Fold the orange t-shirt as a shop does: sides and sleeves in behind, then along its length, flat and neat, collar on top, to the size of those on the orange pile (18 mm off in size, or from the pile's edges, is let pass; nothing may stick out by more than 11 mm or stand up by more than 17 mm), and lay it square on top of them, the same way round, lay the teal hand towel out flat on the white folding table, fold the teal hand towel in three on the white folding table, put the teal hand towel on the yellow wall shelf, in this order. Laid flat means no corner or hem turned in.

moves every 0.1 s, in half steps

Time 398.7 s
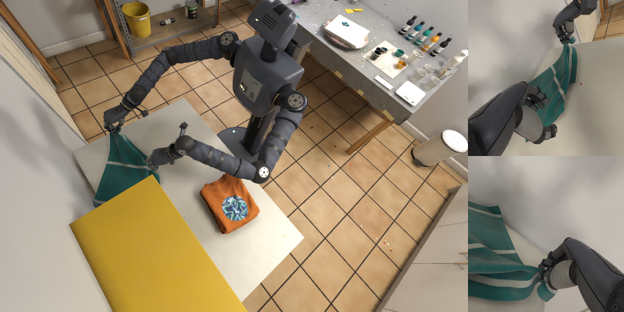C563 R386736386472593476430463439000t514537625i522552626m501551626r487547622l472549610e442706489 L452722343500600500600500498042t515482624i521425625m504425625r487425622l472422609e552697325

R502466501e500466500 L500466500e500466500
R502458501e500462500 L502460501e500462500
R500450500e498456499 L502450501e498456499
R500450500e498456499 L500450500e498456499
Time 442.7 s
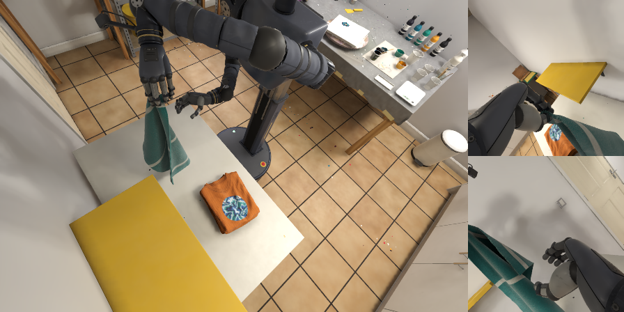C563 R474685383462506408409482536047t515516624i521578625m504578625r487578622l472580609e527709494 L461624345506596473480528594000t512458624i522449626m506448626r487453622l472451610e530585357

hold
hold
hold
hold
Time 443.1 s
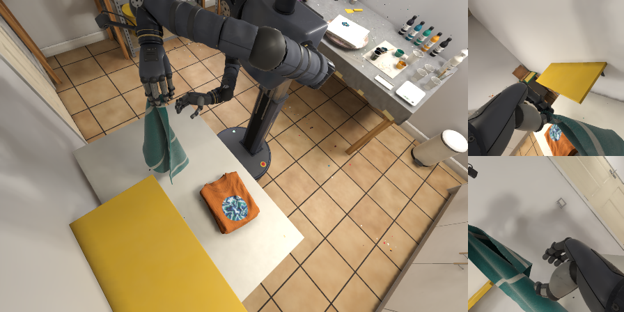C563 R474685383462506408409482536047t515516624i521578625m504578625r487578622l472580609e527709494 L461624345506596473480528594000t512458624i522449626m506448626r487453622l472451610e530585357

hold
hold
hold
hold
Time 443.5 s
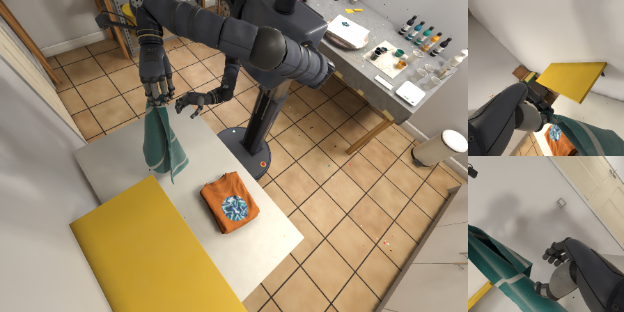C563 R474685383462506408409482536047t515516624i521578625m504578625r487578622l472580609e527709494 L461624345506596473480528594000t512458624i522449626m506448626r487453622l472451610e530585357

hold
hold
hold
hold
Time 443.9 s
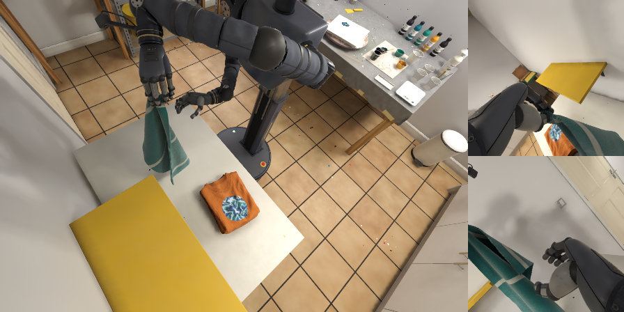C563 R474685383462506408409482536047t515516624i521578625m504578625r487578622l472580609e527709494 L461624345506596473480528594000t512458624i522449626m506448626r487453622l472451610e530585357

hold
hold
hold
hold
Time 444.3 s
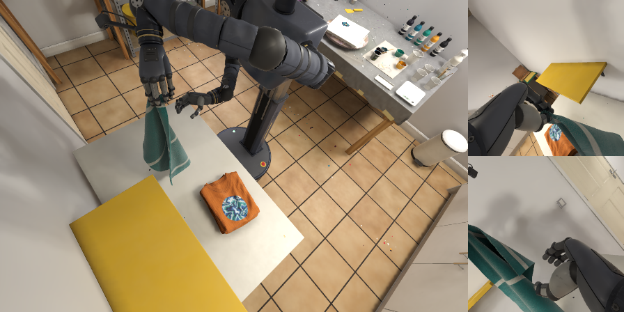C563 R474685383462506408409482536047t515516624i521578625m504578625r487578622l472580609e527709494 L461624345506596473480528594000t512458624i522449626m506448626r487453622l472451610e530585357

hold
hold
Re473502501
Re433502502
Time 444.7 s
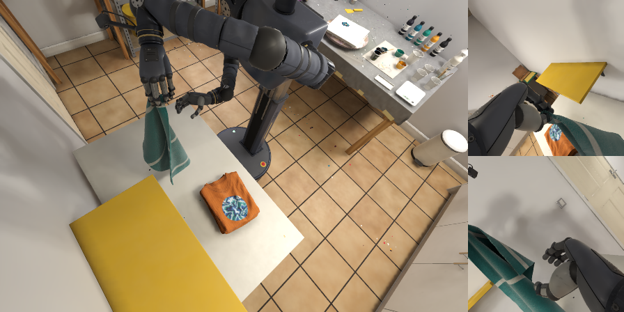C563 R474685383462505408409482536047t515516624i521578625m504578625r487578622l472580609e525709494 L461624345506596473480528594000t512458624i522449626m506448626r487453622l472451610e530585357

Re411500502
Re406494498
Re408490492 L500500500
Re411486486
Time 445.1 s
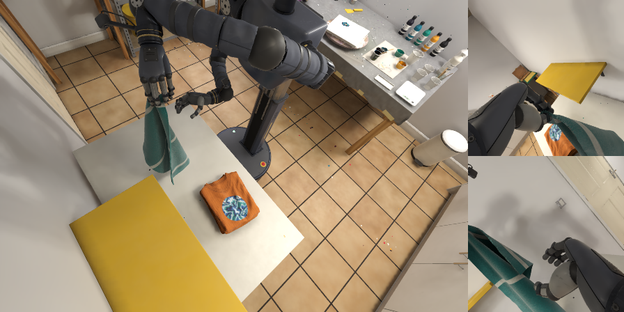C563 R474685383462505408409482537047t515516624i521578625m504578625r487578622l472580609e505708494 L461624345506596473480528594000t512458624i522449626m506448626r487453622l472451610e530585357

R501498498500500500500e413480483
Re417476478
Re422474475
Rt500496500i500505500m500505500r500505500l500505500e431474474
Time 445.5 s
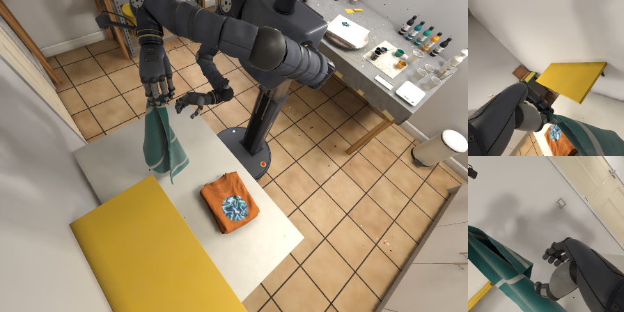C563 R474685383462505408409482537048t515515624i521578625m504578625r487579622l472580609e487703490 L461624345506596473480528594000t512458624i522449626m506448626r487453622l472451610e530585357

R501494498498502499500t500495500i500506500m500506500r500506500l501504500e462484477
R503488497500506497500e495498478
R506478492498512496500l500502500
R508466491498516493500
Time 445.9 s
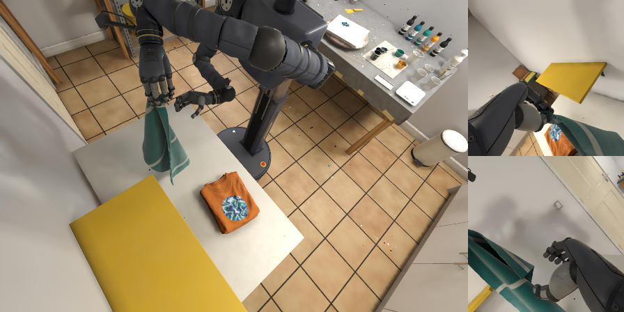C563 R475681382456505410411485543058t515511624i521583625m504584625r487584622l473585609e484702484 L461624345506596473480528594000t512458624i522449626m506448626r487453622l472451610e530585357

R506458487496520492500
R501454483496524492500
R501454480496526492500e535502425
R500456482496524492500e529496423
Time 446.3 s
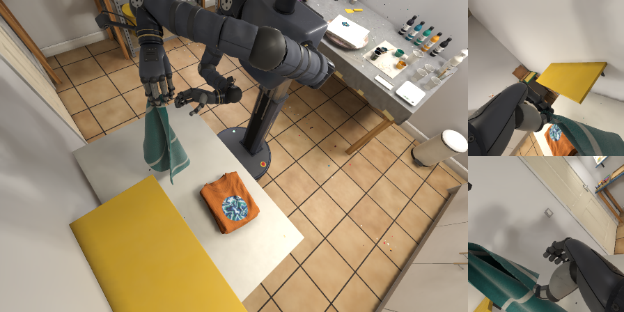C563 R474673380443506418418491556058t515511624i521584625m504584625r487584622l472586609e491704470 L461624345506596473480528594000t512458624i522449626m506448626r487453622l472451610e530584357

R498456480496520492500e513488428
R494458479498516493500e505484434
R491458477498512496500e503480443
R486460476498510496500e492476444
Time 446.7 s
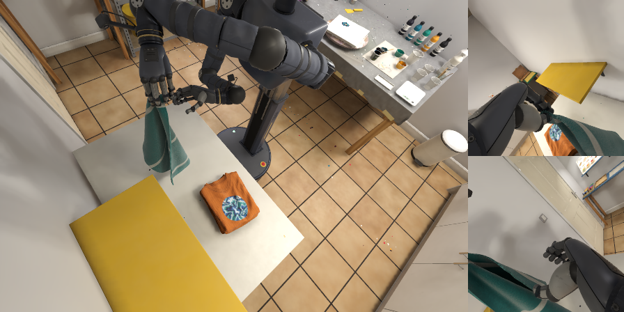C563 R472662375433507426426497567058t515511624i521584625m504584625r487584622l472586609e493701456 L461624345506596473480528594000t512458624i522449626m506448626r487453622l472451610e530585357

R483460473498510496500e477466443
R480462471498508496500e470462445
R477466471498508496500e467460452
R475470474e465460461
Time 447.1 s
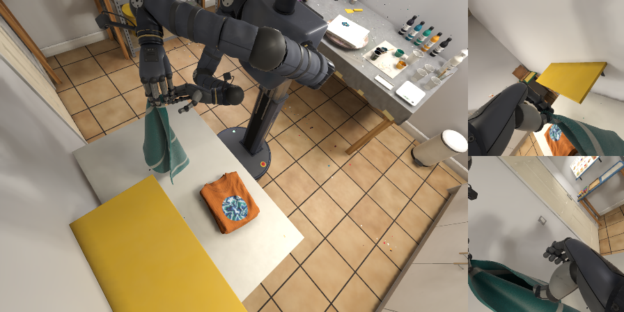C563 R468655368428509431430500572058t515511624i521584625m504584625r487584622l472586609e488693444 L461624345506596473480528594000t512458624i522449626m506448626r487453622l472451610e530585357

R470472473e464460471
R468474473500502500500e465462476
R466482472e467464481
R466490472e467468486
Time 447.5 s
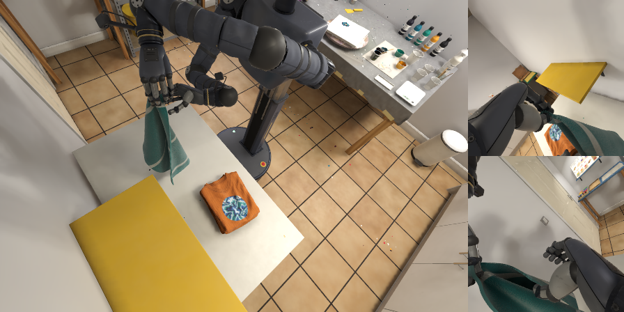C563 R460650362428508432431500573058t515511624i521584625m504584625r487584622l472586609e480684438 L461624345506596473480528594000t512458624i522449626m506448626r487453622l472451610e530584357

R462496474e465470492
R458498479e466472498
R461500484e475480503
R465500489
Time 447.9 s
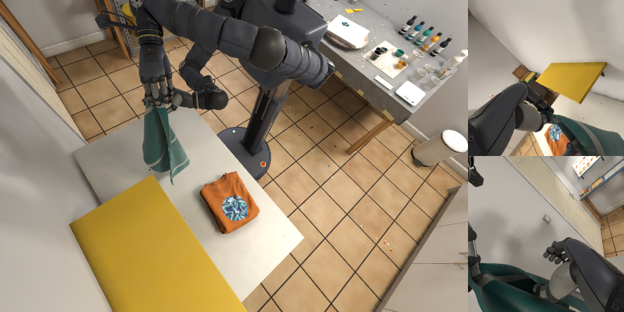C563 R451650358428508432431500573058t515511624i521584625m504584625r487584622l472586609e473678437 L461624345506596473480528594000t512458624i522449626m506448626r487453622l472451610e530585357

R477498494
R487500497
R494500498
hold
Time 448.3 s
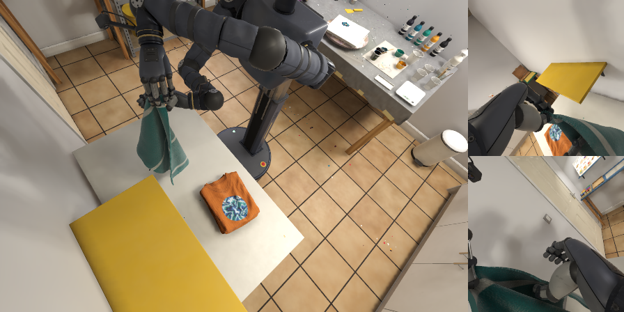C563 R449650357428509432431500573058t515511624i521584625m504584625r487584622l472586609e472678438 L461624345506596473480528594000t512458624i522449626m506448626r487453622l472451610e530585357

hold
hold
hold
hold
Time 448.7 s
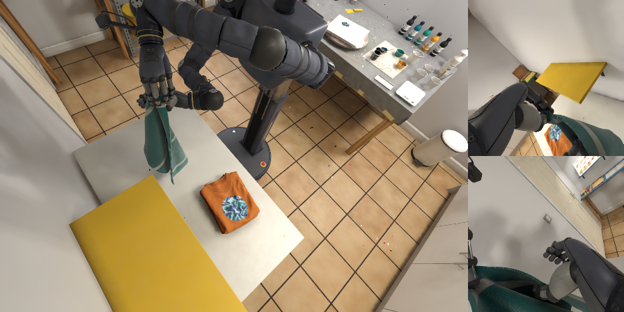C563 R449650357428509432431500573058t515511624i521584625m504584625r487584622l472586609e472678438 L461624345506596473480528594000t512458624i522449626m506448626r487453622l472451610e530585357

hold
hold
hold
hold
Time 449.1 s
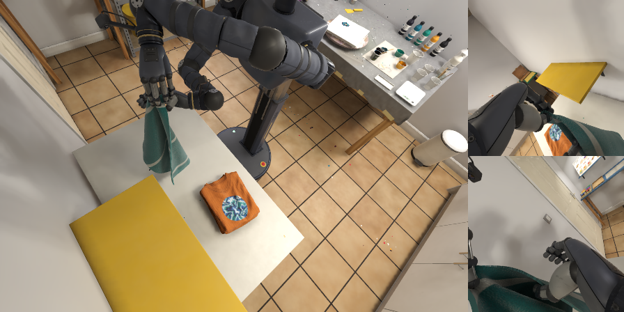C563 R449650357428509431431500573058t515511624i521584625m504584625r487584622l472586609e472678438 L461624345506596473480528594000t512458624i522449626m506448626r487453622l472451610e530585357

hold
hold
hold
hold
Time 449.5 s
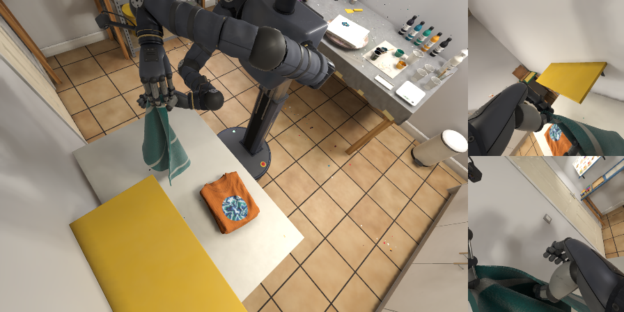C563 R449650357428509431431500573058t515511624i521584625m504584625r487584622l472586609e472678438 L461624345506596473480528594000t512458624i522449626m506448626r487453622l472451610e530585357

hold
hold
hold
hold
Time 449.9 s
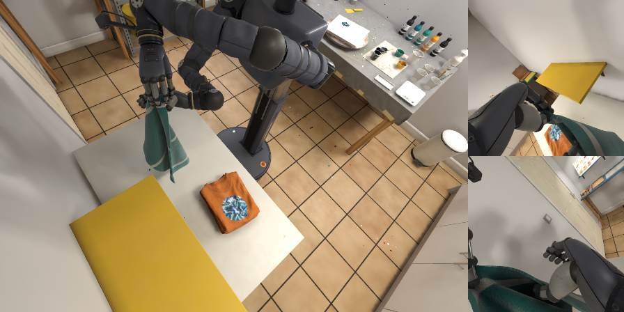C563 R449650357428509431431500573058t515511624i521584625m504584625r487584622l472586609e472678438 L461624345506596473480528594000t512458624i522449626m506448626r487453622l472451610e530585357

hold
hold
hold
hold
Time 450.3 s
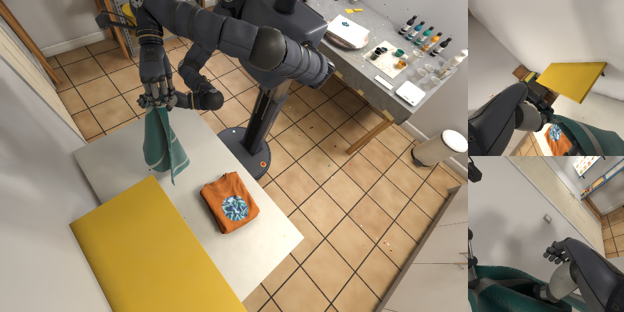C563 R449650357428509431431500573058t515511624i521584625m504584625r487584622l472586609e472678438 L461624345506596473480528594000t512458624i522449626m506448626r487453622l472451610e530585357

hold
hold
hold
hold
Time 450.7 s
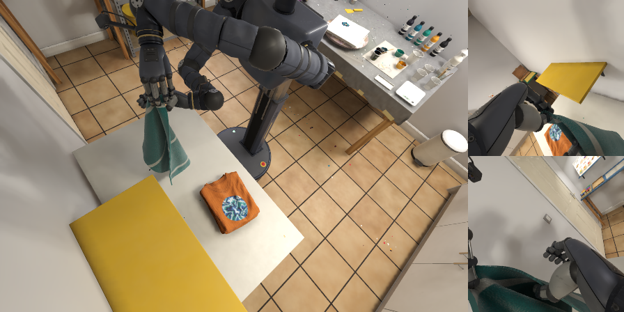C563 R449650357428509431431500573058t515511624i521584625m504584625r487584622l472586609e472678438 L461624345506596473480528594000t512458624i522449626m506448626r487453622l472451610e530585357

hold
hold
hold
hold
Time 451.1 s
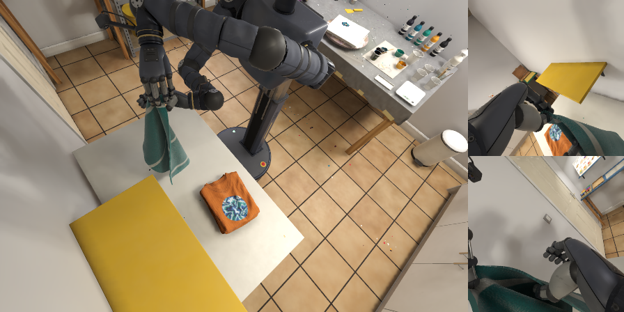C563 R449650357428509431431500573058t515511624i521584625m504584625r487584622l472586609e472678438 L461624345506596473480528594000t512458624i522449626m506448626r487453622l472451610e530585357

hold
hold
hold
hold
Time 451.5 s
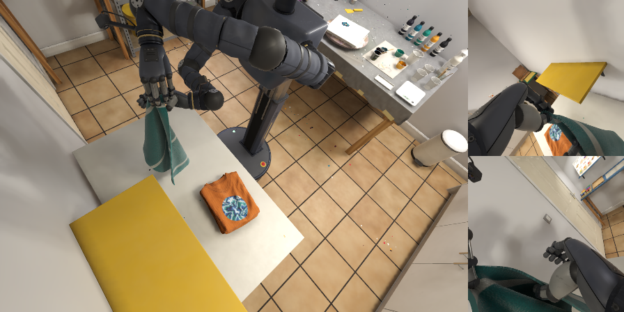C563 R449650357428509431431500573058t515511624i521584625m504584625r487584622l472586609e472678438 L461624345506596473480528594000t512458624i522449626m506448626r487453622l472451610e530585357

hold
hold
hold
hold
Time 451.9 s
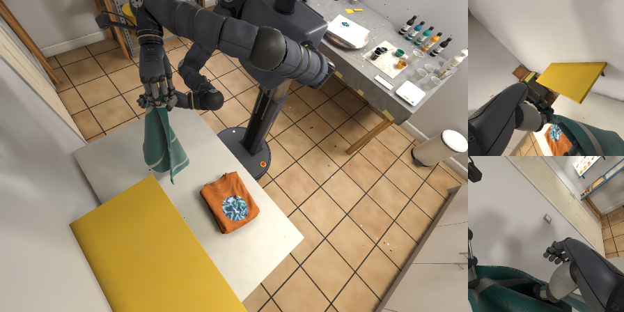C563 R449650357428509431431500573058t515511624i521584625m504584625r487584622l472586609e472678438 L461624345506596473480528594000t512458624i522449626m506448626r487453622l472451610e530585357

R500502500
R498506499e507510504
R496512499e509514505
R496518499
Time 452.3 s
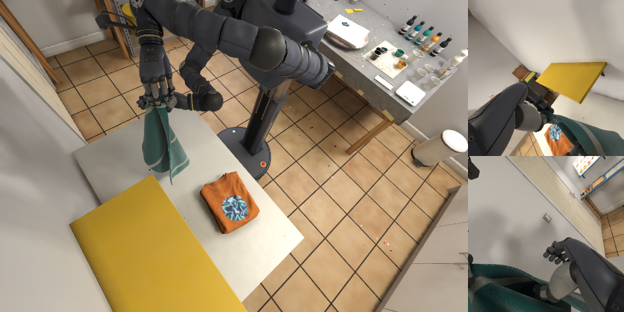C563 R448652357428509431431500573058t515511624i521584625m504584625r487584622l472586609e474679438 L461624345506596473480528594000t512458624i522449626m506448626r487453622l472451610e530585357

R496524499
R497528500e514518511
R499528502e518524512
R502528504e517522514
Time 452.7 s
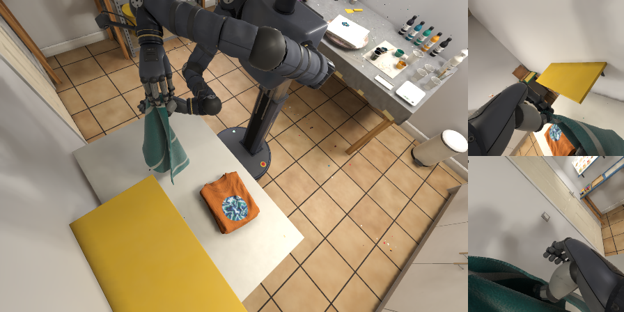C563 R447658357428509431431500573058t515511624i521584625m504584625r487584622l472586609e476683440 L461624345506596473480528594000t512458624i522449626m506448626r487453622l472451610e530585357

R502526504e513518513
R501528506
R501528506e513520513
R502528507e514520514
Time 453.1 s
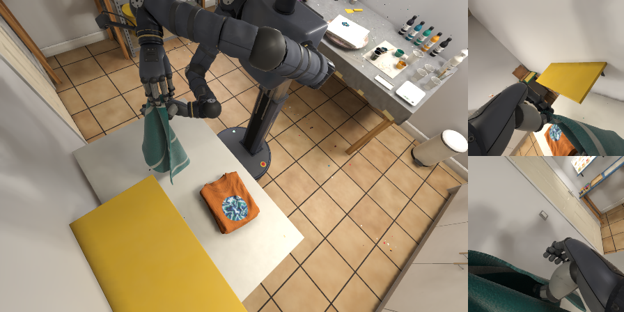C563 R448664358428509431431500573058t515511624i521584625m504584625r487584622l472586609e479687443 L461624345506596473480528594000t512458624i522449626m506448626r487453622l472451610e530585357

R505528507e515518513
R505526507e515516513
R503526505e514516514
R504526508e519518515
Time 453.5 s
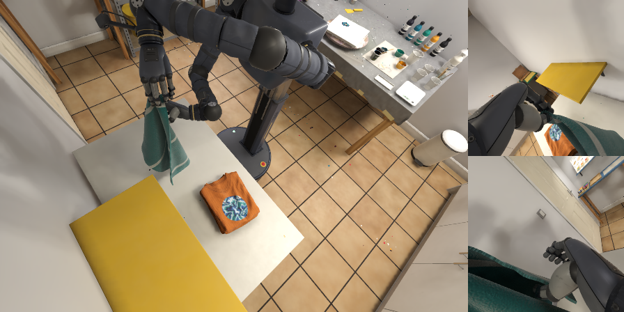C563 R448670359428509431431500573058t515511624i521584625m504584625r487584622l472586609e482691446 L461624345506596473480528594000t512458624i522449626m506448626r487453622l472451610e530585357

R504528508e516518515
R505526509
R505524509
R505520507
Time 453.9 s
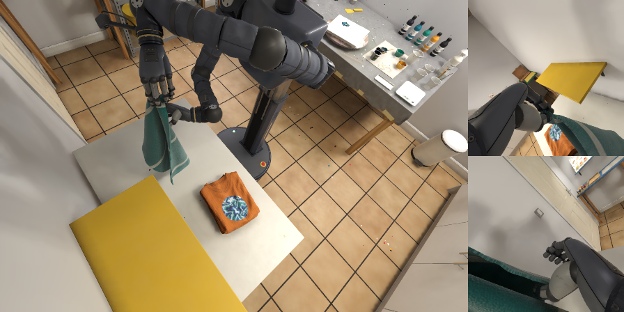C563 R449675361428509431431500573058t515511624i521584625m504584625r487584622l472586609e485694449 L461624345506596473480528594000t512458624i522449626m506448626r487453622l472451610e530585357

R503514505
R502508504
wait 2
R500500500
hold
Rt500505500i500495500m500496500r500496500l500495500
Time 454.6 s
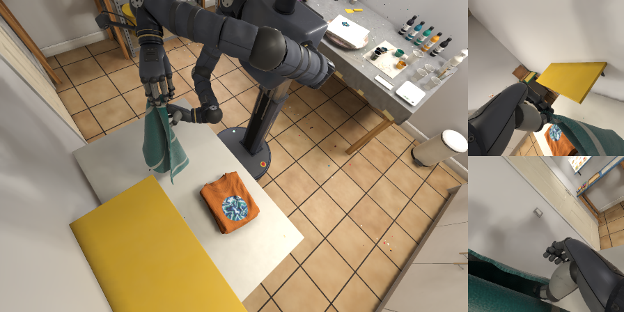C563 R450677362428509431431500573058t515511624i521584625m504584625r487584622l472586609e485695450 L461624345506596473480528594000t512458624i522449626m506448626r487453622l472451610e530585357

R504500501t500506500m500495500r500495500l500494500
R509500502i500495500r500495500l500495500
R512500502t500504500i500495500m500495500r500495500l500495500
R509500502t500504500i500495500m500496500r500495500l500494500
